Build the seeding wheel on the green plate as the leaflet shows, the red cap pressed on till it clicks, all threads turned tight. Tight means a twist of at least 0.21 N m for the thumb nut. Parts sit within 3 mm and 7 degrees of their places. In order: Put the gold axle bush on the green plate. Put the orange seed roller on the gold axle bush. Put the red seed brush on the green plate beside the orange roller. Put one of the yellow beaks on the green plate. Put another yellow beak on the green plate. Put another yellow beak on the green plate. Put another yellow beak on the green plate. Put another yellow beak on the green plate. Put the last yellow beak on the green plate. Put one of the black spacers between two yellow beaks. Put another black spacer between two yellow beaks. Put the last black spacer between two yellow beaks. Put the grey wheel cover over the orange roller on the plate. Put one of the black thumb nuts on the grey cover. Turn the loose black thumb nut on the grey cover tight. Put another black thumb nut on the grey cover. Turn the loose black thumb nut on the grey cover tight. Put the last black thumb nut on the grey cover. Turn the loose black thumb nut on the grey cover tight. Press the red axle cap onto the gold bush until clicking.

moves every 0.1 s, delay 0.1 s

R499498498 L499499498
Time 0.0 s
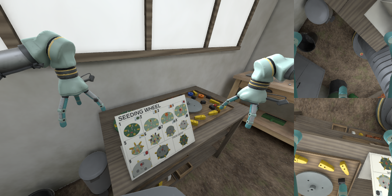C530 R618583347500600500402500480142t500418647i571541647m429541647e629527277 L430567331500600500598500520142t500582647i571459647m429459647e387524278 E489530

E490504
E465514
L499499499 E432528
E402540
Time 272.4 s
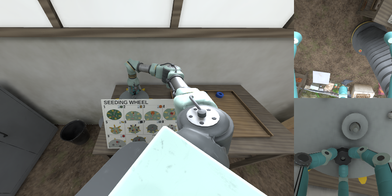C546 R472641398500600500403500524024t500480646i517510646m482511646e532575361 L379561265500600500563500577142t500582647i571459647m429459647e379519196 E450546

R500498499500515500500
R500498499500517500500
R500498498500518500500
R500498498500518500500
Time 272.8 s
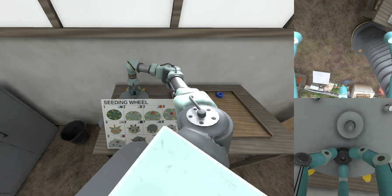C546 R472641398500600500408500539024t500480646i517510646m483511646e532575360 L379561265500600500563500577142t500582647i571459647m429459647e379519196 E450546

R500498498500513500500
hold
hold
hold
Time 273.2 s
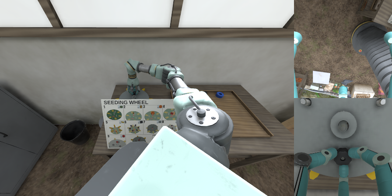C546 R472641398500600500413501549025t500480646i517509646m482512646e532576360 L379561265500600500563500577142t500582647i571459647m429459647e379519196 E450546

hold
Rt500507497i492499497m507492496
Rt500501500i500500501m501500500
Rt500498500i501501500m499500500
R501499499t500497500i502502500m497500500
Ri501502499
Rm498500500
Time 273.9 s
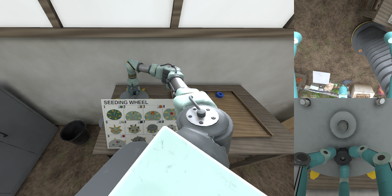C546 R472641398500600500413500549030t500477647i520509646m480514646e532576360 L379561265500600500563500577142t500582647i571459647m429459647e379519196 E450546

Ri500502500
Ri500501500
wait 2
R505484499500495500500
R513472500500488500500t500497500i502501500m498501500
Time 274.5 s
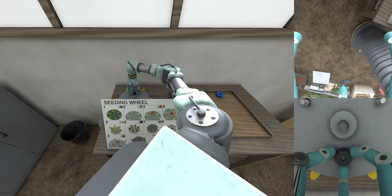C546 R473641398500600500413501549032t500476646i520511646m479514646e532575360 L379561265500600500563500577142t500582647i571459647m429459647e379519196 E450546

R530469502500472500500i503502500
R546477503500457500500t500497500m498500500
R557488503500446500500m498500500
R562495504500441500500i501501501
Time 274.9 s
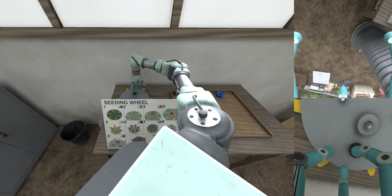C546 R484633400500600500401500512037t500473646i523513646m477514647e544569361 L379561265500600500563500577142t500582647i571459647m429459647e379519196 E450546

R564500504500439500500m499500500
R564502504500438500500
R563503504500438500500
R563504504500438500500
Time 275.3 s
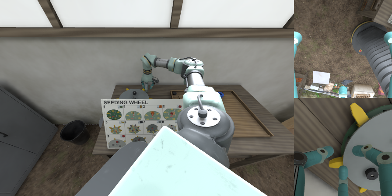C546 R504634402500600500415500448039t500473646i524513647m476514647e559565358 L379561265500600500563500577142t500582647i571459647m429459647e379519196 E450546

R564504504500438500500
R564504504500438500500
R564504504500437500500
R564505505500437500500
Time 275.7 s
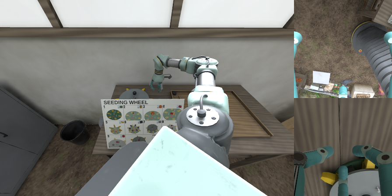C546 R524636404500600500466500406039t500473646i524513647m476514647e572562353 L379561265500600500563500577142t500582647i571459647m429459647e379519196 E450546

R564505505500437500500
R564505504500438500500
R564505504501439500500
R561505504501441500500
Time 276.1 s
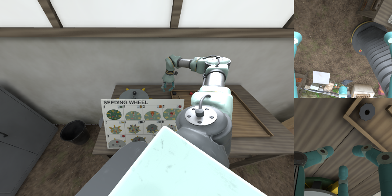C546 R544638406499600500533500405039t500473646i524513647m476514647e581559348 L379561265500600500563500577142t500582647i571459647m429459647e379519196 E450546

R553506504501448500500
R543507503500458500500
R528506501500472499500
hold
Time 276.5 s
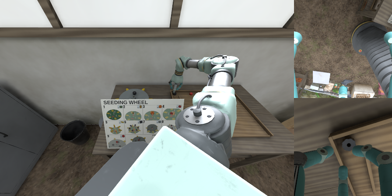C546 R559641408499600500574500432039t500473646i524513647m476514647e584557346 L379561265500600500563500577142t500582647i571459647m429459647e378519196 E450546

hold
hold
hold
hold
R507502490500508501500
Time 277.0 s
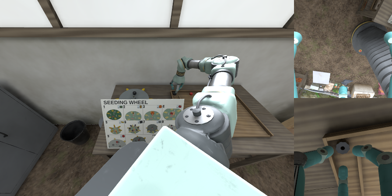C546 R560641408500600500577500437039t500473646i524513647m476514647e584557346 L379561265500600500563500577142t500582647i571459647m429459647e379519196 E450546

R513507483500515501500
R514513482500516500500
R510517485500512500500
R505516491500507500500
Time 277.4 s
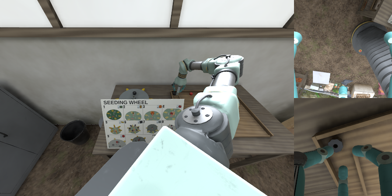C546 R564645404500600500567500426039t500473646i524513647m476514647e587555344 L379561265500600500563500577142t500582647i571459647m429459647e379519196 E450546

R503513495
hold
hold
R503500496
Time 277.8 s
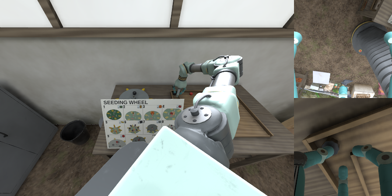C546 R565648403499600500565500424038t500473646i524513647m476514647e587556344 L379561265500600500563500577142t500582647i571459647m429459647e379519196 E450546

R506500493t500499501
R508500490
R509500490
R507496491
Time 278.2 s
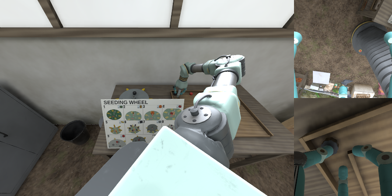C546 R566648401499600500565501424039t500472647i524513647m476514647e589555343 L379561265500600500563500577142t500582647i571459647m429459647e379519197 E450546

R504492495
R498486501500496500500
R493481507500492500500
R488483512500487500500
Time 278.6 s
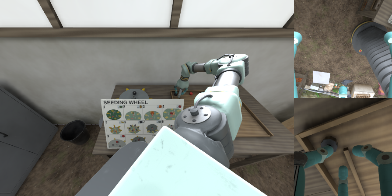C546 R566645401499600500568500426039t500472647i524513647m476514647e589553342 L379561265500600500563500577142t500582647i571459647m429459647e378519196 E450546

R486487515500485500500
R488493512500488500500
hold
hold
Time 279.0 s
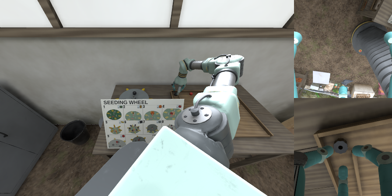C546 R563642405499600499577500436039t500472647i524513647m476514647e587556344 L379561265500600500563500577142t500582647i571459647m429459647e379519196 E450546

hold
R500497498501499500500
hold
hold
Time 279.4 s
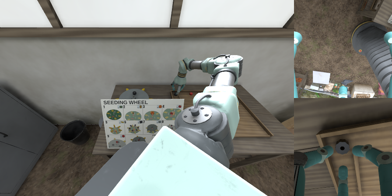C546 R562642405499600500578500437039t500472647i524513647m476514647e587555344 L379561265500600500563500577142t500582647i571459647m429459647e379519196 E450546

hold
R500507500
R500516501500501499500
R499523501
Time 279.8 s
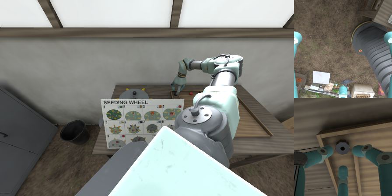C546 R563644406500600500578500437039t500472647i524513647m476514647e586556345 L379561265500600500563500577142t500582647i571459647m429459647e379519196 E450546

R499523501
R500516499
hold
hold
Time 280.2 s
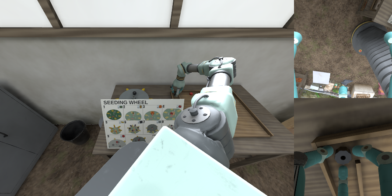C546 R562650406500600500577500436039t500472647i524513647m476514647e583559346 L379561265500600500563500577142t500582647i571459647m429459647e379519196 E450546

hold
hold
hold
Rt500505500i495498500m503498500
Rt500506500m504497500
